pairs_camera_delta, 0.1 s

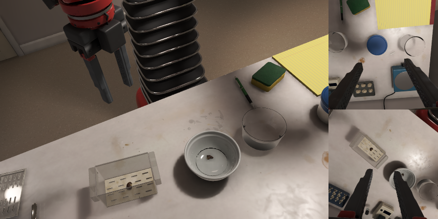R -84 -39 468, 11 66 75, 64 -62 45, 40. L 456 -234 486, 11 64 76, 92 -36 17, 80. Camera 619, -11 -64 -76

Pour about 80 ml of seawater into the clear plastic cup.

R: position x=+26 y=+25 z=+18 rotation rx=-5.5 ry=-11.4 rz=-12.6 | L: position x=+0 y=+0 z=+0 rotation rx=-0.1 ry=+0.0 rz=+0.0
